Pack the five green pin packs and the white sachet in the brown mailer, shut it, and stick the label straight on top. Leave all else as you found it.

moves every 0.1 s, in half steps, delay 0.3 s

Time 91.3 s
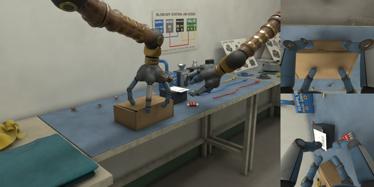C516 R564586567444558560475557421050t500465679i535500679m500535679r466500679e684484549 L505586510491599510492510401116t500567679i567499679m499431679r432500679e454477425

L502464493e495476504
L490438495501500497500m500501500e486462492
L476426494503500497500m499499500r499499500e477458474
L451440491508500493500e469472446
L425460488513502489500e462484418
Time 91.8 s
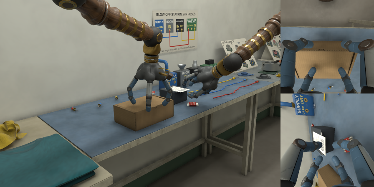C516 R564587569446558561475558423050t500465679i535500679m500535679r466500679e683486549 L505579510492599510492509401114t500568679i567499679m501434679r434501679e452472424

L408474484516502485500e463494403
L408476484516502485500e469500403
L411476485517500487500e477506406
L413476486517500487500e483504417
L423480489515502488500
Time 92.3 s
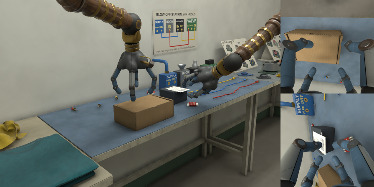C516 R563587568446558561475558423050t500465679i535500679m500535679r466500679e683486549 L485568507503598521493521403114t500568679i567499679m501434679r433500679e442467401

L434482491512502491500
L459488492509500495500
L485494495
hold
hold
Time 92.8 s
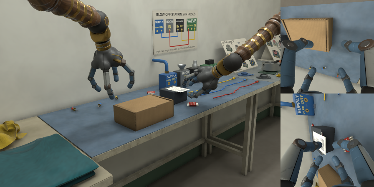C516 R563587568446558561475558423050t500465679i535500679m500535679r466500679e684486549 L467563505512594533494533406114t500568679i567499679m500434679r433500679e440469383

hold
hold
L502500499
R502498499 L504500499
hold
hold
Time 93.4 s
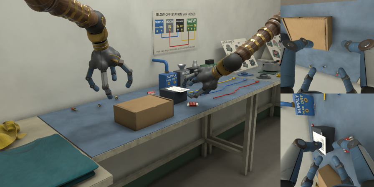C516 R563587568446558561475558423050t500465679i535500679m500535679r466500679e683486549 L466563505512594533494534406114t500568679i567499679m500434679r433500679e440469383

R488510513t500501500i499500500m500499500r501500500 Lt500499500i499501500m500501500r501500500
R476518526t500505500i495500500m500495500r505500500 Lt500493500i493501500m500507500r507500500
R472512532 Lt500488500i488500500m500512500r512500500
R475502529t500505500i495500500m500495500r505500500 Lt500488500i488500500m500512500r512500500
R483498517t500505500i494500500m500494500r505500500 Lt500488500i488500500m500512500r512500500
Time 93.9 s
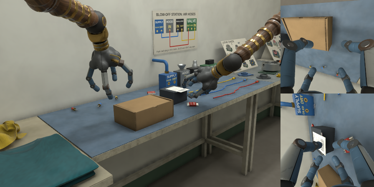C516 R562589571446557561475558423049t500466679i535500679m500534679r466500679e681487549 L467563505512594533494534406114t500567679i567500679m500434679r433500679e440469383

R494498507t500505500i494500500m500494500r505500500 Lt500487500i488500500m500512500r512500500
R500498500t500505500i494500500m500494500r506500500 Lt500487500i488500500m500512500r512500500
Rt500505500i494500500m500494500r506500500 Lt500487500i488500500m500512500r512500500
Rt500505500i494500500m500494500r506500500 Lt500487500i488500500m500512500r512500500
Rt500505500i494500500m500494500r506500500 Lt500487500i488500500m500512500r512500500
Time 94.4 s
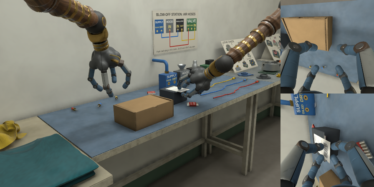C516 R557590576446558561475558423030t500475679i525500679m500525679r475500679e677487551 L467563505512594533494534406072t500545679i547500679m500454679r453500679e440469383

Rt500505500i494500499m500494499r506500499 Lt500488500i488500500m500513500r513500500
Rt500505500i494500499m500494499r506500499 Lt500494500i488500500m500511500r512500500
Rt500505500i494500500m500494500r506500500 Lt500496500i494500500m500506500r506500500
Rt500505500i495500500m500495500r501500500 Lt500498499i498500499m500502499r502500499
Rt500505500i497500500m500500499 Li498500500m500502500r502500500
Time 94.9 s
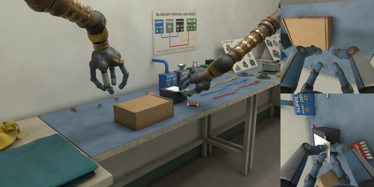C516 R557590576446558561475558423014t500483679i517500679m500517679r483500679e677487551 L467563505512594533494534406035t500526679i530500679m500471679r471500679e440469383

Rt500501499i497500498m500496498r504501498 Li498500500r502500500
Rt500506496i490499494m500489494r512500494
R499498498t500510493i482499489m500480489r519500490
R498488501t500514492i479499487m500478487r523501487
R498478501t500514492r520503488
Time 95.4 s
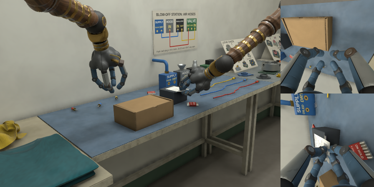C516 R557590576446557561475558423009t500487679i514501679m500515679r484499679e677487551 L467563505512594533494534406030t500524678i526500679m500475679r474500679e440469383

R497470503i483501489m501482489r519502488
R497462503t500510494i486501492m502486492r515501491
R496454501t500508495i489501494m502489493r513501492
R498446501
R498434501e495448515
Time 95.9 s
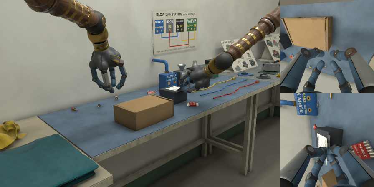C516 R556584577446557561475558423002t500489678i510500677m499510677r489499678e677482552 L467563505512594533494534406030t500524678i525500679m500475679r475500679e440469383

R498426501e498438516
R498432501e498446511
R498444501t500509495i488501493m502488493r514500491e499456509
R500468500t500508495i489501494r513500492e496474506
R501490497m501487493
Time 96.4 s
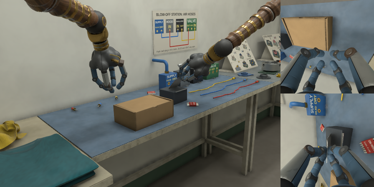C516 R555568578446558561475558423003t500488678i510500677m499510677r489499678e678468555 L467563505512594533494534406030t500524678i525500679m500475679r475500679e440469383

Rr512502493
hold
R496498495i490501494
R478492476
R459486454
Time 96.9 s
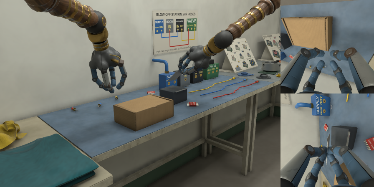C516 R555562578446558561475558423003t500488678i510500677m499510678r489498678e678465556 L467563505512594533494534406030t500524678i525500679m500475679r475500679e440469383

R441482435
R428480423r513501492
R426480419500502500500
R426480419e401532510
R427482421
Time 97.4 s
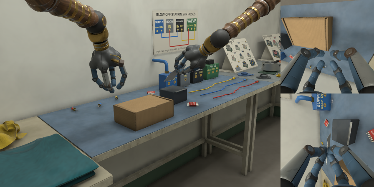C516 R545560568446558561475558422003t500488678i510500677m499510678r489499678e666470559 L467563505512594533494534406030t500524678i525500679m500475679r475500679e440469383

R426484419
R427484421i491502494m501487492
R427488421
R426496419501502502500e389538478
R427504421i488500493r513500492
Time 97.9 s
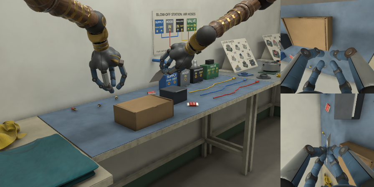C516 R522554544446558561474558423002t500488678i510500677m499510678r489498678e639480559 L467563505512594533494534406030t500524678i525500679m500475679r475500679e440469383

R434522429m500487492
R447542439
R472552461
R498556479t500510494i486501492m501486491r515501490 L508498503498500501500
R515554484t500511493i484501491m501484490r517501489 L526506522492500501500
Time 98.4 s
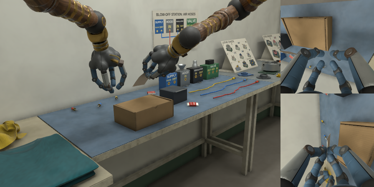C516 R503559524447558562473558423002t500488678i510499677m499510677r489498678e612492551 L466563505512594533495534406030t500524678i525500679m500475679r475500679e440469383

R523550481503500501500t500509495i488501493m501488492r513501492 L549516543484500504500e512494594
R524546478504500505500 L566524560479500506500e525494632
R523548476507500506500 L574526570476500509500e539498648
R521544481507500506500 L578532571474500510500e555504655
R515538484507498506500 L579538562476500509500e566514646
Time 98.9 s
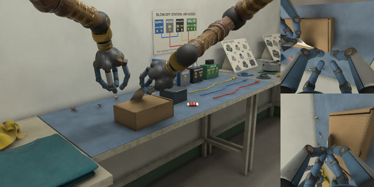C516 R504572518446556563472559424002t500488678i510500677m499510677r489498677e610502545 L473566511511596525494526404030t500524678i525500679m500475679r475500679e442468400

R509522490 L572540548478500510500e567518620
L557542532485500510500e560518595
L534540517492500507500
L515532507497500503500
L504516499
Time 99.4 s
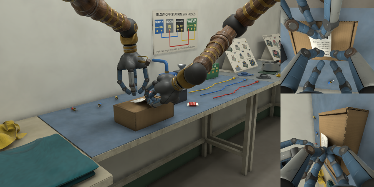C516 R508582515443550565470561427002t500488678i510500677m499510677r489498677e610507542 L493576527503600503493503400030t500524678i525500679m500475679r475500679e458470435

L500504496
L501498497
hold
hold
hold
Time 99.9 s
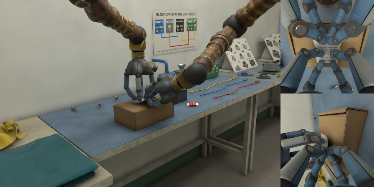C516 R508582515443551565470561427002t500488678i510500677m499510677r489498677e610507542 L496582528500600500493500400030t500524678i525500679m500475679r475500679e461473438

Rt500504498i494500497m500494497r507500497 L501512497
Rt500501500i499500500m500499500r501500500 L501524497
Rt500499500i501500500m500501500r499500500 L501522497t500501501
Rt500499499i501500499m499501499r499500499 L501520497
Rt500498499i502499499m499501499r498500499 Lm499499500
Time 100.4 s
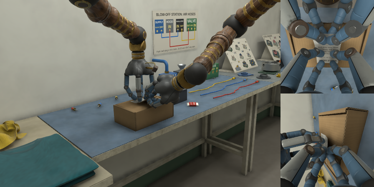C516 R508582515443551565470561427004t500488678i510500678m499511678r488498678e610507542 L496584529500600500493500400029t500524678i524500678m500475679r475500679e461474438

Rt500497499i502499499m499501498r497500499 L501520497
Rt500497500i502499499m499502498 Lt500502502
Ri502499499m498501498r498500500 Li502499501
hold
Rm497500499 Li502499501
